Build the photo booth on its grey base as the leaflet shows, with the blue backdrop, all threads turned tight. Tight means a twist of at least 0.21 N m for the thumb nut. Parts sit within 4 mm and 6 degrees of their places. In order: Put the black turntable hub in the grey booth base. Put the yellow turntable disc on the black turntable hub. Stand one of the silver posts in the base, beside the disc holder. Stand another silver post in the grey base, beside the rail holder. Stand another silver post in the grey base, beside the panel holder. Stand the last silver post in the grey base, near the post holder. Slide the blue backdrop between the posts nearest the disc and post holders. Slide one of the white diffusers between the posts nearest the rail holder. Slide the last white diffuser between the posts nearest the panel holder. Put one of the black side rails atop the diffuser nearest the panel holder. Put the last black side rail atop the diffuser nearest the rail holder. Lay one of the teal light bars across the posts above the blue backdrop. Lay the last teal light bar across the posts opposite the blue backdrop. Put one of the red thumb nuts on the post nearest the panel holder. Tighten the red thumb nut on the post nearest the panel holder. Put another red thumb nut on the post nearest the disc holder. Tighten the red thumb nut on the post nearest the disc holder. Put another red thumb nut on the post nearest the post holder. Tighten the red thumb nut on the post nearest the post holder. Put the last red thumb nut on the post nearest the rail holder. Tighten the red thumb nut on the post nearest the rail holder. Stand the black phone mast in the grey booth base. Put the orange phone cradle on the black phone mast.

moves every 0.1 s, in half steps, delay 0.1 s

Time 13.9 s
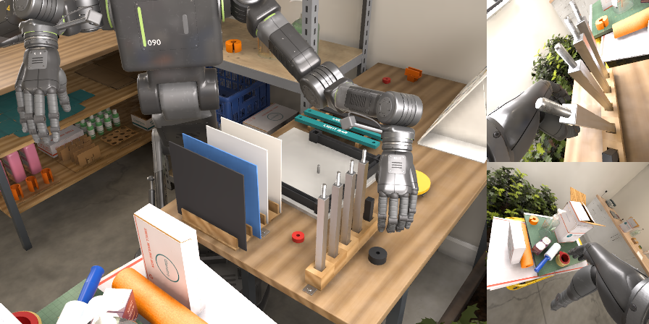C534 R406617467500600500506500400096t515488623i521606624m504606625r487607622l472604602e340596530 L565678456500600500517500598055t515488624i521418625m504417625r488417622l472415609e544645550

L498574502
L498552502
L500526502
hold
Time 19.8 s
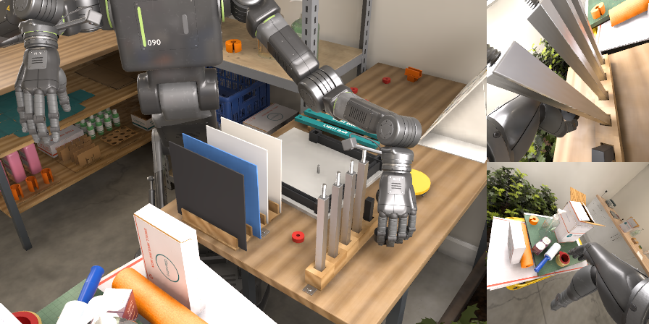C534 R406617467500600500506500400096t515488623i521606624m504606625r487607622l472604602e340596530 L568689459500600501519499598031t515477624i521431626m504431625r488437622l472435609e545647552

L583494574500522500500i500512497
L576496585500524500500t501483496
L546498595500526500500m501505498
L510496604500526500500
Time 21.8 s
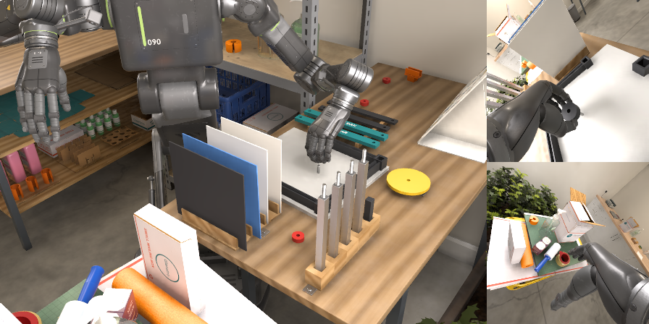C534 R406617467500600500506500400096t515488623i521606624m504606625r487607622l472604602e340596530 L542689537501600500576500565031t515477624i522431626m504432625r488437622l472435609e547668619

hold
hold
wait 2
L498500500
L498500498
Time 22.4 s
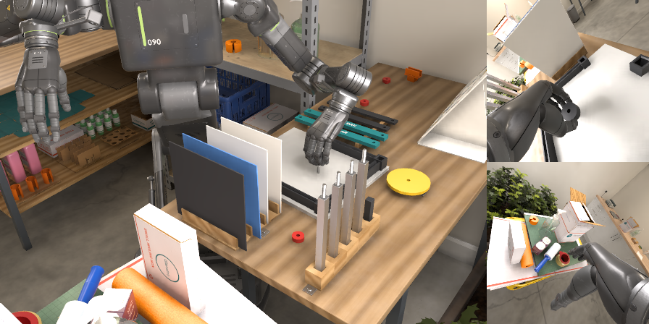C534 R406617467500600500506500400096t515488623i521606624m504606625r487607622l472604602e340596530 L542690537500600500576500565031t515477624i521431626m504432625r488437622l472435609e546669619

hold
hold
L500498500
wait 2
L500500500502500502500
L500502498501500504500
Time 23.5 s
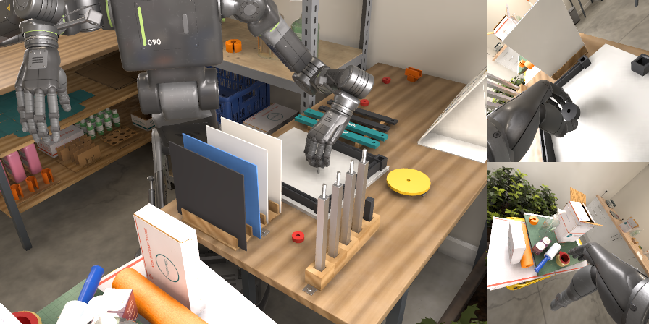C534 R406617467500600500506500400096t515488623i521606624m504606625r487607622l472604602e340596530 L542692536498600501576501565031t515477624i521431626m504432625r488437622l472435609e546669619

L498510500
L498510502
L500510502
L500510502
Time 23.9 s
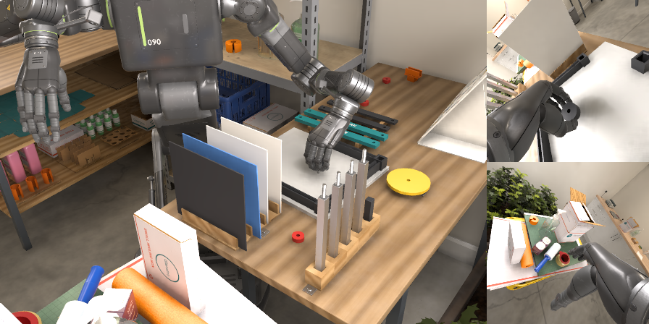C534 R406617467500600500506500400096t515488623i521606624m504606625r487607622l472604602e340596530 L542695536498600501576501565031t515477624i521431626m504432625r488437622l472435609e545669619

L500510500
L498512500
L498512500
L498512500e492506499
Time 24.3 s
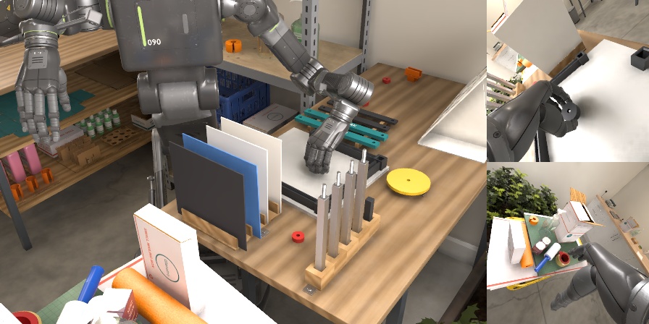C534 R406617467500600500506500400096t515488623i521606624m504606625r487607622l472604602e340596530 L542697536498600501576501564031t515477624i521431626m504432625r488437622l472435609e544670620

L500510502e492506499
L500510502t503483496m500505499
L500510502
L498508500
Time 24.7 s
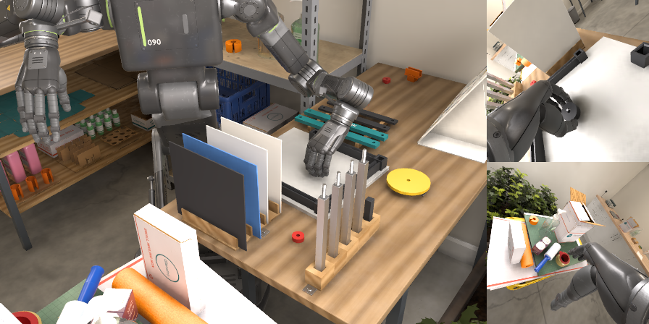C534 R406617467500600500506500400096t515488623i521606624m504606625r487607622l472604602e340596530 L542700537497600501576501565031t516477624i521431626m504432625r488437622l472435609e543671620

hold
L500498500
hold
hold
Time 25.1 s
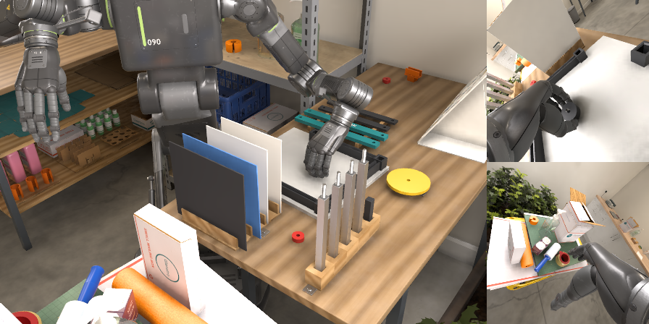C534 R406617467500600500506500400096t515488623i521606624m504606625r487607622l472604602e340596530 L542700537498600501576501564031t516477624i521431626m504432625r488437622l472435609e543671620

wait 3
Lt500490498i499507498m500502499
Lt500499500i500501500m500501500
Lt500501500i500499500m500499500r500499500l500499500
Lt500502500i500499500m500498500r500498500l500498500
Lt500502500i500498500m500498500r500497500l500497500
Lt500502500i500498500m500497500r500497500l500497500
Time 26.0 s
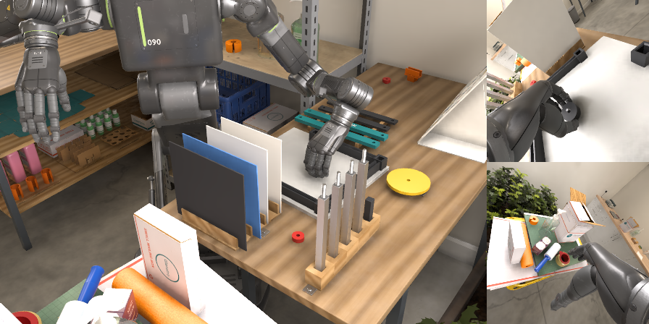C534 R406617467500600500506500400096t515488623i521606624m504606625r487607622l472604602e340596530 L542700537498600501576501565035t516480625i521429626m504430626r488436622l472434609e543671620

Lt500507500i500492500m500492500r500489500l500489500
Lt499506500i500492500m500491500r500486500l500487500
Ll501489500
Lr500494500l501494500
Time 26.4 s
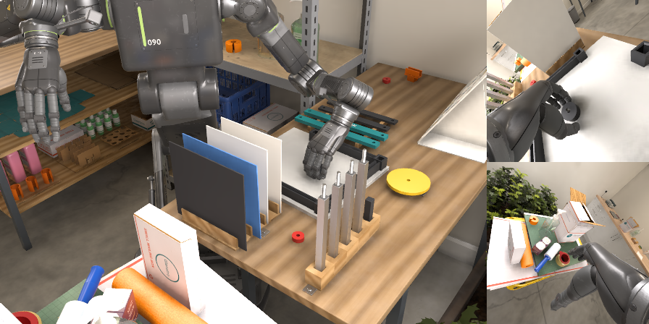C534 R406617467500600500506500400096t515488623i521606624m504606625r487607622l472604602e340596530 L542700537498600501576501565049t516486625i521421626m504422626r488423622l472422610e543671620

hold
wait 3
L498482500t499502500i500498500m500497500r500497500l500497500
L498464500
L500450500
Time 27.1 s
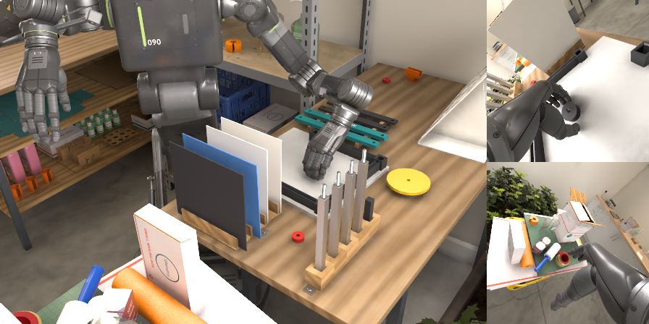C534 R406617467500600500506500400096t515488623i521606624m504606625r487607622l472604602e340596530 L542699537497600501576501565052t515487625i521419626m504420626r488419622l473417610e543671620

L500450500t500501500
L500458500
L498468500
L498482502
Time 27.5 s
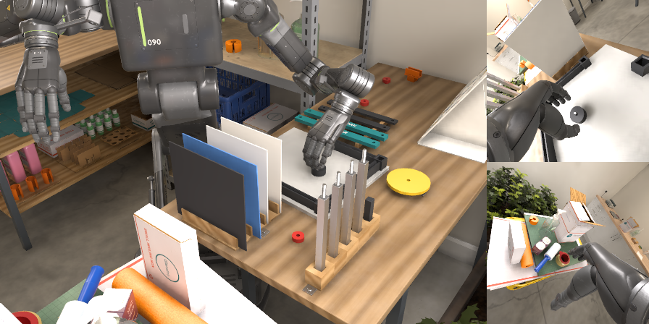C534 R406617467500600500506500400096t515488623i521606624m504606625r487607622l472604602e340596530 L542690536498600501576501565055t515488625i521418626m504417626r488417622l473415610e546669618

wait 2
L500498500
hold
Lt500502500i500497499
Lt500513500i500484497m500492499r500497500l500500499
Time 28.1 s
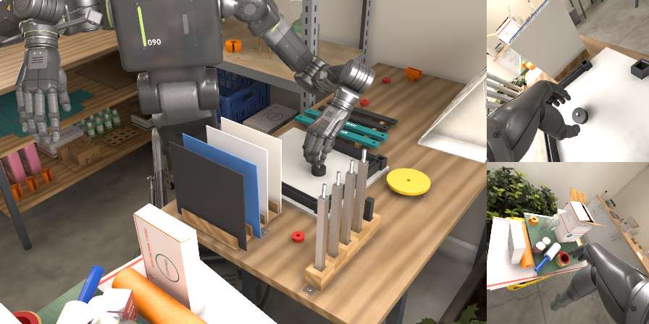C534 R406617467500600500506500400096t515488623i521606624m504606625r487607622l472604602e340596530 L542688537498600501576501565055t515488625i521418626m504417626r488417622l473415610e547668618

Lt500530495i500468491m500477496r500483498l499493498
Lt500540486i500461484m500466490r500468492l498479491
Lt500532484i499473487m500463484r500461485l498469483
Lt499518487i500483490m500475487l499472480
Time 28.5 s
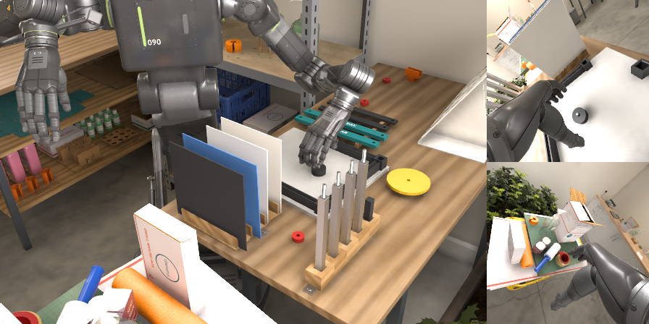C534 R406617467500600500506500400096t515488623i521606624m504606625r487607622l472604602e340596530 L542688537498600501576501565096t515518620i521387617m504395622r487399620l471406607e547668618

Lt500506494i500493495
Lt500503496r500493495
Lr500496497l499496495
L510498497t500493506i500506506m500506505r500505505l501505505
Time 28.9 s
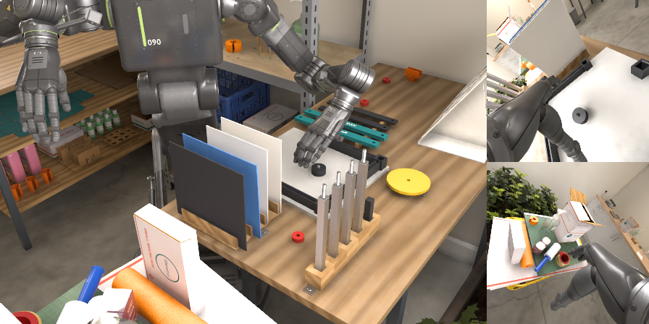C534 R406617467500600500506500400096t515488623i521606624m504606625r487607622l472604602e340596530 L542688537498600501576501565096t515535607i521371607m504370609r487372606l471379588e547668618

L534498490t500488510i500512510m500512510r500511510
L563496482i500512509r500511509l501505505
L584496477t500497503i500502501m500500499r500506504
L598494473t500498501i500502500m500499498l500501500
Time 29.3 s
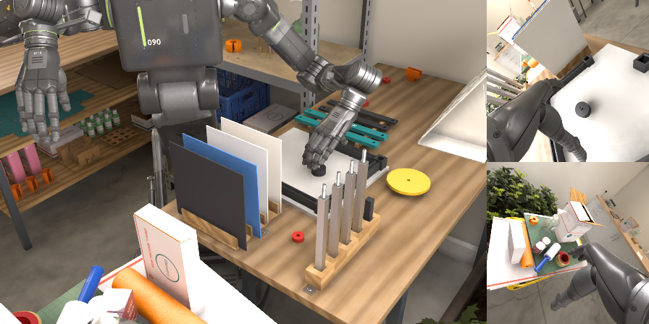C534 R406617467500600500506500400096t515488623i521606624m504606625r487607622l472604602e340596530 L548688535498600501576501565096t515526615i521381616m504380617r487380614l472385594e550666616

L603496471498502498500t500503498i500502502m500502502e538470455
L603496471t500500499m500504503
L603496471t500499501m500503503
L601494471t500497501i500502501m500501500
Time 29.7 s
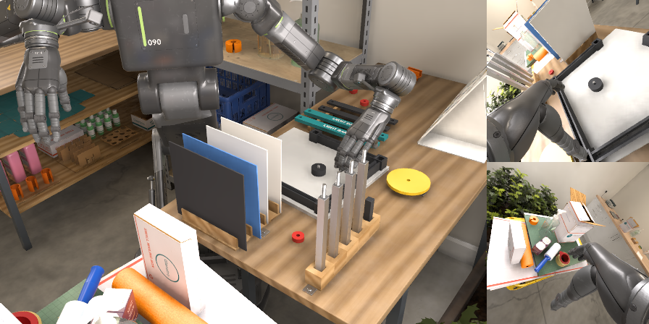C534 R406617467500600500506500400096t515488623i521606624m504606625r487607622l472604602e340596530 L568688529498600501577502564096t515526615i521383617m504381618r488382615l473388597e558660607

L601494471499500496500t500491504i500505502m500503501
L596496472t500499500i500500499m500501500
L588502475i500498499
L565512482m500499500
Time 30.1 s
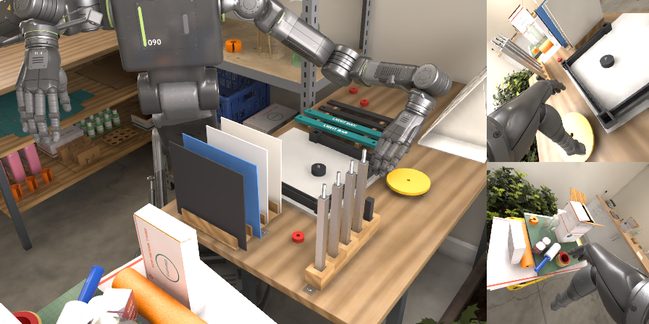C534 R406617467500600500506500400096t515488623i521606624m504606625r487607622l472604602e340596530 L589687523499600500577501564096t515520618i521386619m504384619r488382615l473388597e565650596

L536524491t500502500
L514524498
hold
hold
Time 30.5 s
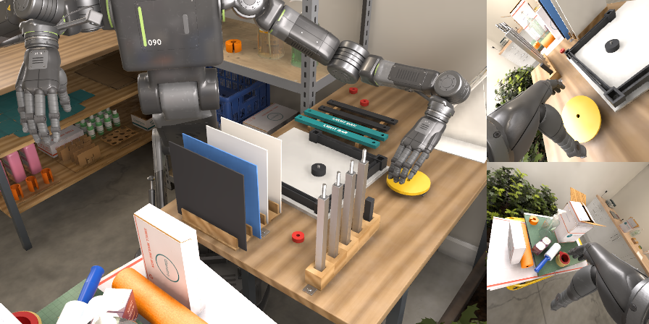C534 R406617467500600500506500400096t515488623i521606624m504606625r487607622l472604602e340596530 L598691520499600500577501564096t515523617i521383618m504383619r488382615l473388597e567645588

hold
hold
L498512500
L498524500500498498500
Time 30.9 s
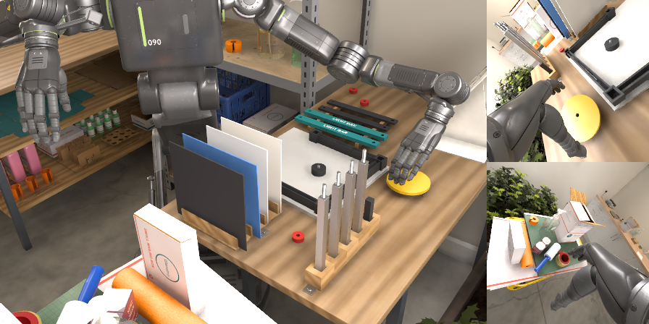C534 R406617467500600500506500400096t515488623i521606624m504606625r487607622l472604602e340596530 L598692521499600500577500564096t515523617i521383618m504383619r488382615l473388597e567646588

L496534501
L496532501t500498501i500503502m500502502r500503502l499508506
L498530502t500494503i500505503m500505503r500505503l499510507
L498526502i500506503m500505503r500505503
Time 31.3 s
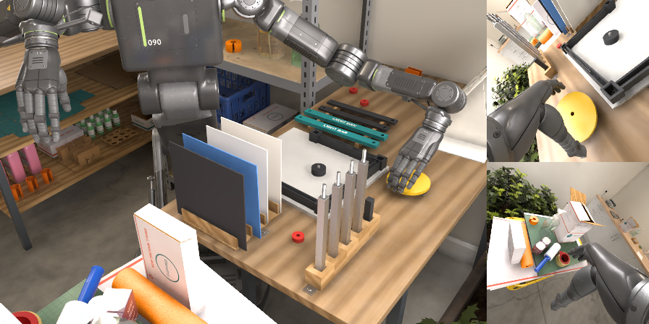C534 R406617467500600500506500400096t515488623i521606624m504606625r487607622l472604602e340596530 L598699520500600500576500564096t515522618i521385619m504384620r488383616l472393601e566647587

L498514502i500505503m500505503r500504503
Li500504503m500504503r500504503l500504502
Lt500496503i500504503m500505503r500505503
Li500507503m500505502r500506502
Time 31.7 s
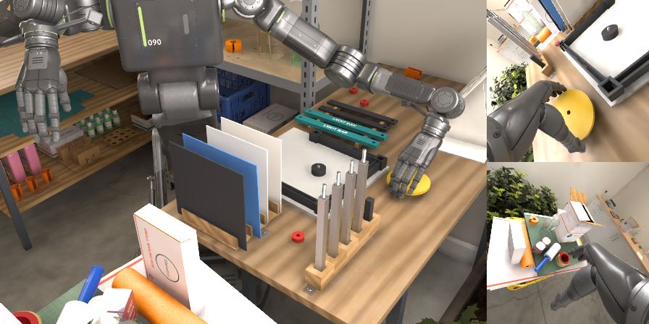C534 R406617467500600500506500400096t515488623i521606624m504606625r487607622l472604602e340596530 L598702520500600500576500564096t515517620i521390623m504390624r488389620l472400605e565648586

Lt500495502i500507502m500506501r500506501
Lt500494502m500505500l500497498
L498498502t500497501i500499500m500499500r500505501l500498499
Lt500491502i500500501m500500501
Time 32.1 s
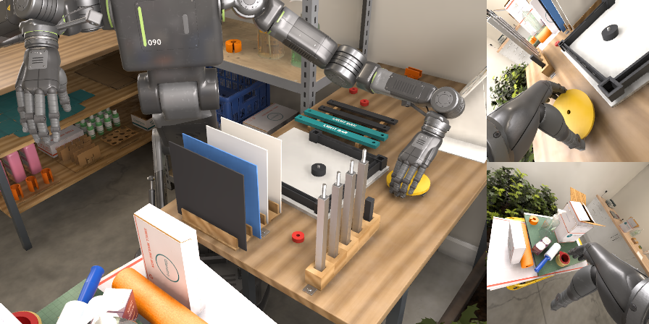C534 R406617467500600500506500400096t515488623i521606624m504606625r487607622l472604602e340596530 L598702520500600500576500564096t515515622i521397625m504395625r488396621l472400604e565648586

Lt500486504i500504502m500503501r500502500
Lt500486504i500508503m500505501
Lt500486503i499512503m500510500
Lt501484504r500504500l500503501
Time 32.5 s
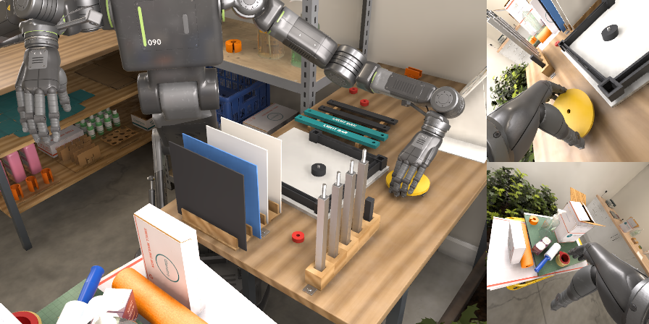C534 R406617467500600500506500400096t515488623i521606624m504606625r487607622l472604602e340596530 L598701521500600500576500564096t515513623i521395624m504393625r488399621l472400604e565648587

Lt501483504m501508500
Lt500481505i500507502m501505501
hold
L498486502
L498462502
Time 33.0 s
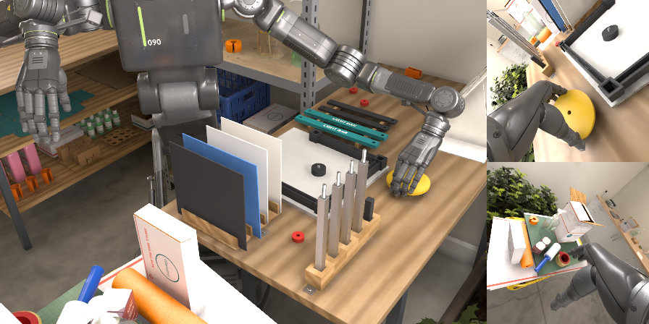C534 R406617467500600500506500400096t515488623i521606624m504606625r487607622l472604602e340596530 L598701520500600500576500564096t515514622i521397625m504396625r488402621l472403605e565648586

L488442498
L468436498
L436452494
L407472490
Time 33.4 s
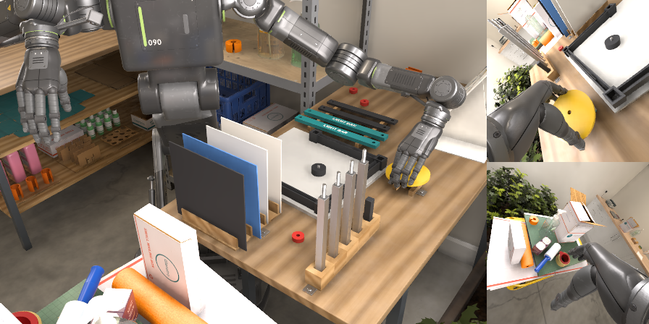C534 R406617467500600500506500400096t515488623i521606624m504606625r487607622l472604602e340596530 L596693520500600500576500564096t515514622i522397625m504396625r488403622l472403605e566648590

L386492491500500500500
L379498498
L381498512
L385498529
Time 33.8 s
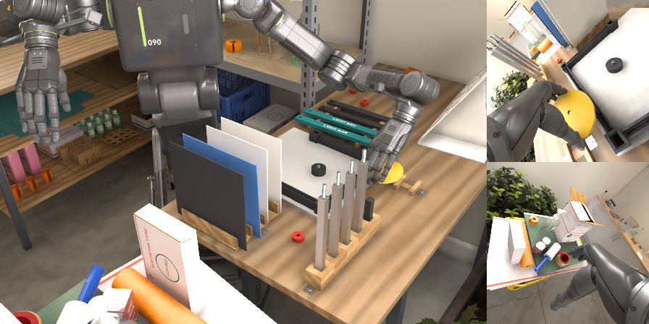C534 R406617467500600500506500400096t515488623i521606624m504606625r487607622l472604602e340596530 L576690518501600500576499564096t515514622i522397625m504396625r488403622l472403605e561656597

L391498546
L395498561e455538567
L407498564e455534565
L422502558
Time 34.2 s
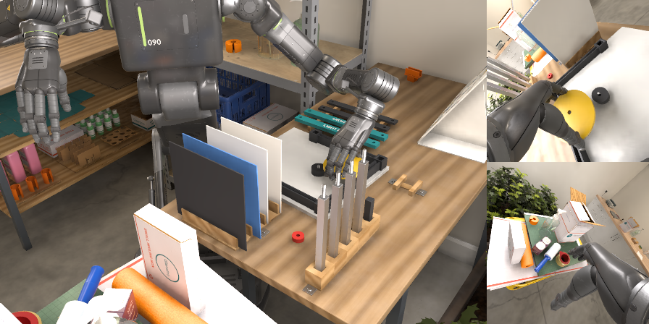C534 R406617467500600500506500400096t515488623i521606624m504606625r487607622l472604602e340596530 L554690526501600500576499565096t515514622i522397625m504396625r488403622l472403605e553664609

L442510545
L464520528
L484522514
hold
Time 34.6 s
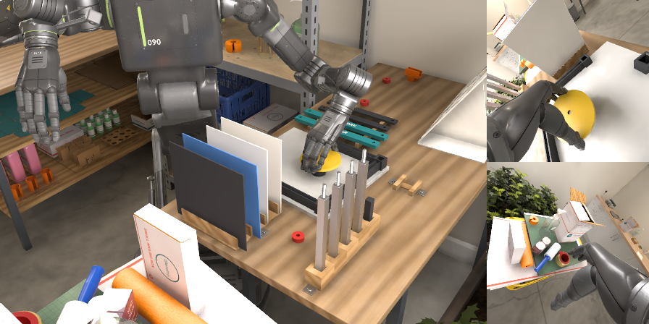C534 R406617467500600500506500400096t515488623i521606624m504606625r487607622l472604602e340596530 L542692536501600500576499565096t515514622i522397625m504395625r488403622l472403605e547668619

hold
L498498500
hold
hold
hold
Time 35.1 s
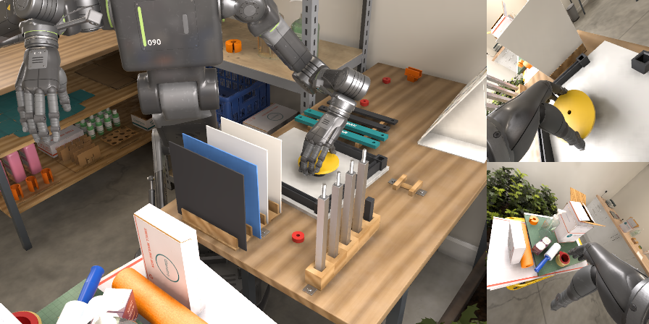C534 R406617467500600500506500400096t515488623i521606624m504606625r487607622l472604602e340596530 L541694536501600500576499564096t515514622i522397625m504395625r488403622l472403605e546669620

L500500500502500502500
L502500500505500505500t501481505i498507502
L502504500507500505500
L500506500
L500510500
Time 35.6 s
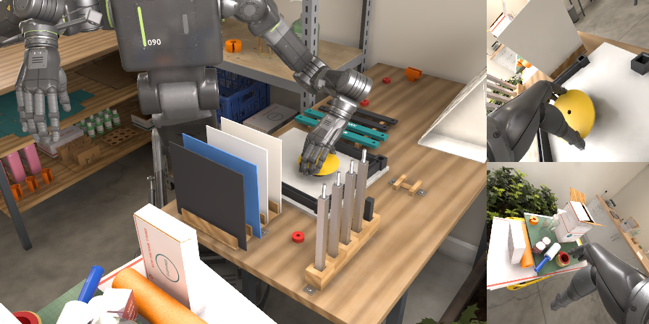C534 R406617467500600500506500400096t515488623i521606624m504606625r487607622l472604602e340596530 L541694536498600503577499564096t515513623i521397625m504395625r488403622l472403605e547668619

L498510500
L498510500
L498510500
L498510500
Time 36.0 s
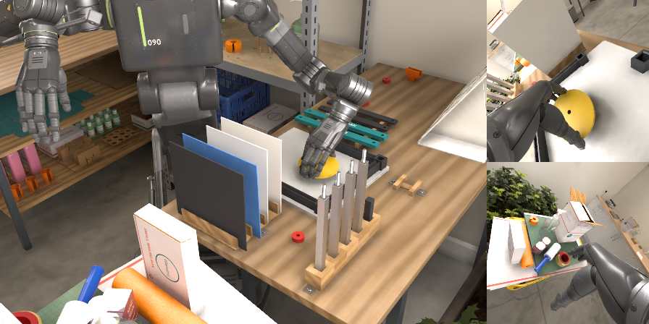C534 R406617467500600500506500400096t515488623i521606624m504606625r487607622l472604602e340596530 L541697536498600504576499564096t515513623i520396625m504395625r488403622l472403605e546669619

L498508500
hold
L500498500
Lt499481504i500508502
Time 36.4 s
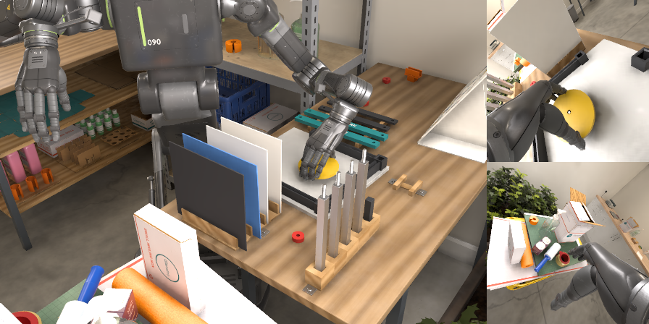C534 R406617467500600500506500400096t515488623i521606624m504606625r487607622l472604602e340596530 L541697536498600503576499564096t516514622i520397625m504395625r488403622l472403605e546669619

hold
hold
Lt498483504m501508501
hold
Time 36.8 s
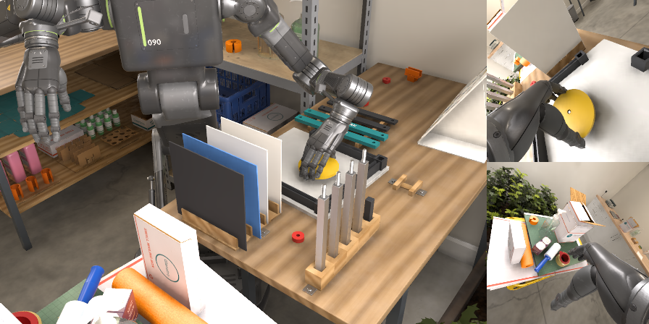C534 R406617467500600500506500400096t515488623i521606624m504606625r487607622l472604602e340596530 L542697536498600504576499564096t515512623i521397625m504395625r488403622l472403605e546669619

Lt499488503i499506502m501506501
Lt501496501i500501500m500502500
L498500500t501500500i500499500m500499500r500499500l500499500
Lt501500500i500499500m500498500r500498500
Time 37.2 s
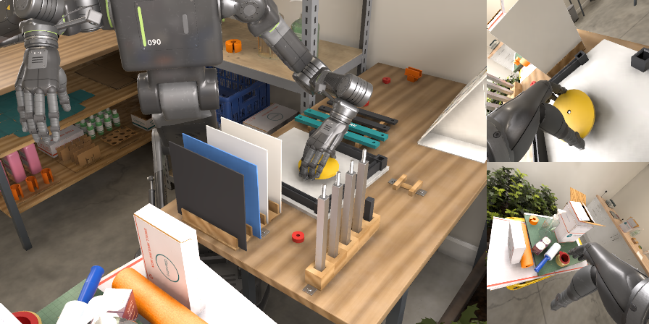C534 R406617467500600500506500400096t515488623i521606624m504606625r487607622l472604602e340596530 L542697536498600504576499564096t515514623i521396625m504395625r488403622l472403605e546669619

Lt501500500i500498499m500497499r500497500
Lt500501500i500497499m500497499r500497500l501499500
Lt500504498i500494497m500494497r500493500l501496498
Lt500509495i500491495m500491494r500485495l500492495
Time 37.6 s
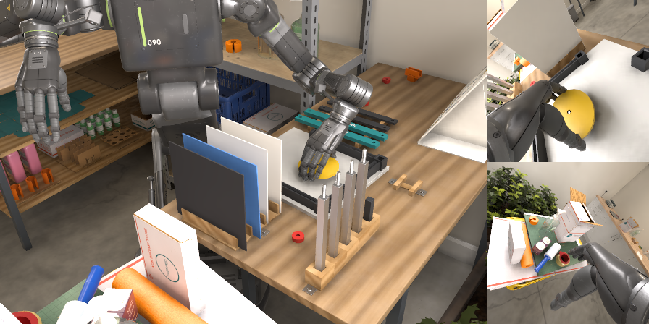C534 R406617467500600500506500400096t515488623i521606624m504606625r487607622l472604602e340596530 L541698536498600504576499564096t516516622i521394624m504392624r488400622l472401605e546669619

Lt500505496i500491495m500494496l500491494
Lt500501498m500498499l500492495
Li500494496
hold
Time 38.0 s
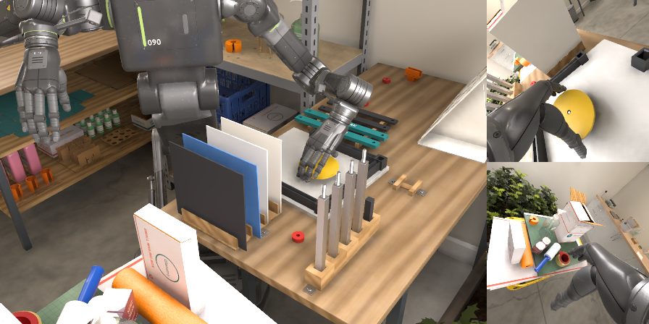C534 R406617467500600500506500400096t515488623i521606624m504606625r487607622l472604602e340596530 L541698536498600504576499564096t515522618i521387621m504384620r488385617l473394601e546669619

Lt500500499l499496497
hold
hold
hold
L500480502t500501500i500497497m500499499r500499499l500498498
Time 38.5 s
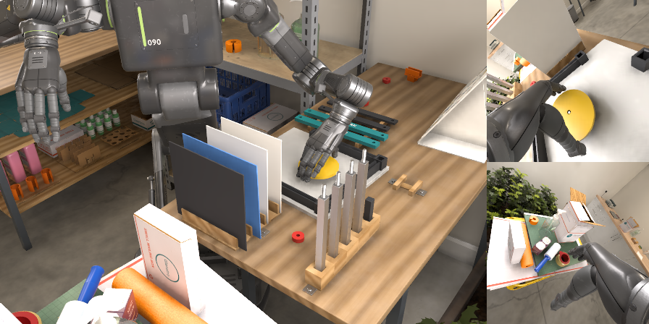C534 R406617467500600500506500400096t515488623i521606624m504606625r487607622l472604602e340596530 L541698536498600504576499564096t515521618i521387621m504385621r488385617l472388597e546669619

L500464502t498503499i500494496m500498498r500497498l500497498
L500452500i500494495
L498450500t500502499
L498456500
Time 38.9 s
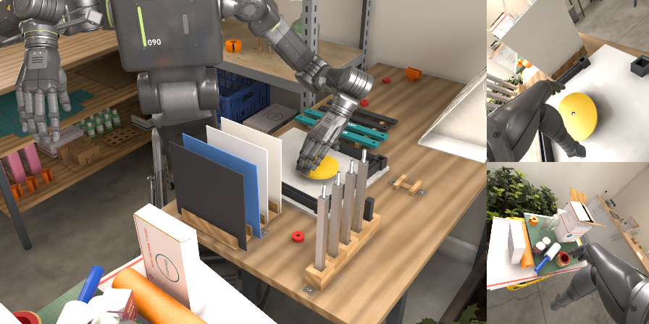C534 R406617467500600500506500400096t515488623i521606624m504606625r487607622l472604602e340596530 L542691536498600504576499564096t514523617i521383619m504383619r488382615l472386595e548667618

L498466500t501500500i500501500
L500482500
hold
hold
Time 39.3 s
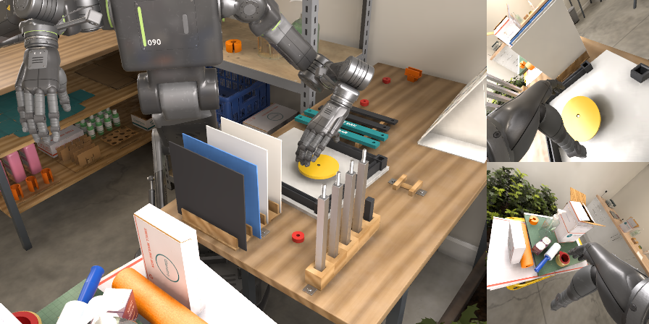C534 R406617467500600500506500400096t515488623i521606624m504606625r487607622l472604602e340596530 L541685536498600504576499564096t515523617i521383618m504383619r488382615l472385595e550666617

hold
Lt500499501i499501501m500507501r500502501
Lt500496503i497505503m500533500r499519503l501508506
Lt500492505i495508505m501563480r500561492l503540512
Lt501490505i496509505m502560459r502572464l506569493
Lt500493503r503550450l506563463
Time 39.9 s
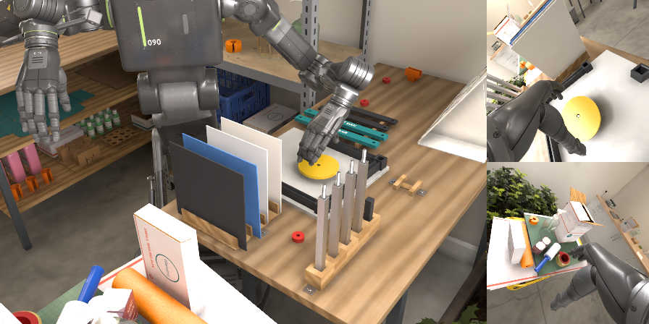C534 R406617467500600500506500400096t515488623i521606624m504606625r487607622l472604602e340596530 L541685536498600504576499564096t515520620i518388621m503421616r487410618l473400604e550666617

Lm501511477r502517462l506531457
Lm501503491l502506475
Lr500500495
L498496498t500497501i499503501m500500498l500499495
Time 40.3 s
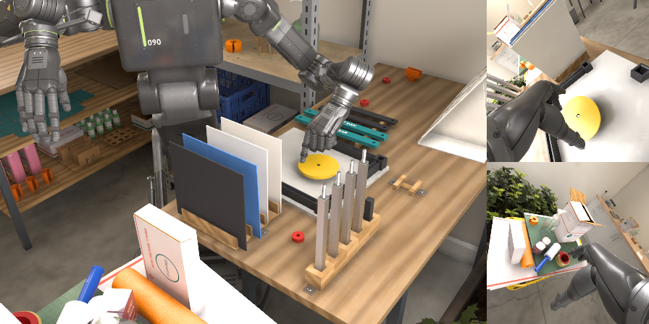C534 R406617467500600500506500400096t515488623i521606624m504606625r487607622l472604602e340596530 L541685536498600504576499564073t515513623i516394624m506456576r490460568l479462565e550666617

L493484477t500492502i499508502r500500499
L486470452498498500500t500488501i500511501
L480456425498496500500t500488501i500512501
L476448410t500489500i500511500e517488403
